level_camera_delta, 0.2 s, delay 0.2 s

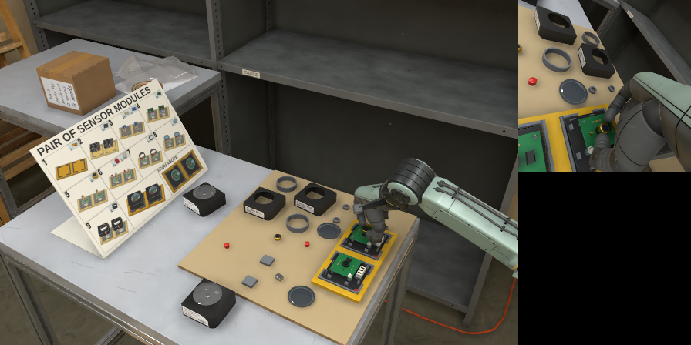R 227 786 856, 1 100 -1, -18 1 98, 11, tips 22 34 129, 23 77 131, 8 52 84, -13 48 75. Base. Camera 829, -2 58 82, 100 3 0

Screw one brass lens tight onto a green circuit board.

R498499501501445501498t500502500i500500500m500500504r500500504 B500500500
